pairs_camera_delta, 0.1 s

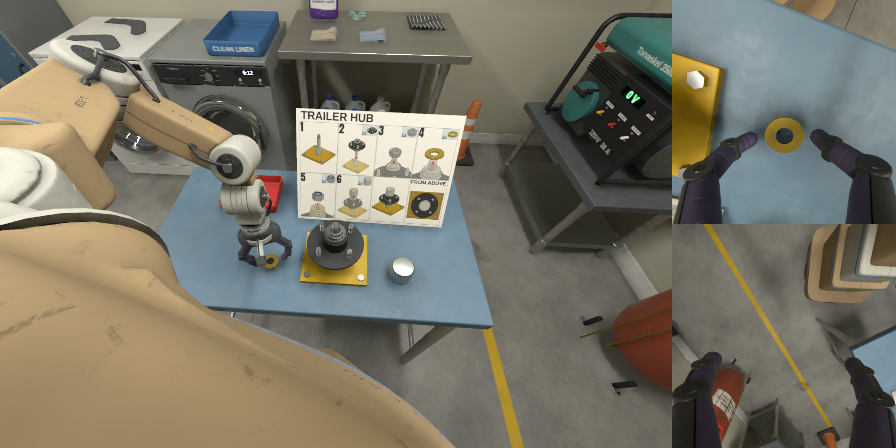R 518 249 182, 0 59 81, -81 -47 34, 126, tips 0 -74 146, 0 74 147. L -170 89 674, 0 59 81, -96 23 -17, 55, tips 0 36 146, 0 -36 147. Base. Head 36 54. Camera 628, 0 -59 -81

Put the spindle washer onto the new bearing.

R: position x=+0 y=+0 z=+0 rotation rx=+0.1 ry=+0.0 rz=+0.0 | L: position x=-1 y=+4 z=+6 rotation rx=+0.1 ry=+0.1 rz=-0.1 grip=-1 thumb thumb_x=+0 thumb_y=+0 thumb_z=+0 index index_x=+0 index_y=+0 index_z=+0 | base forward=+0 left=+0 turn_left=+0.0
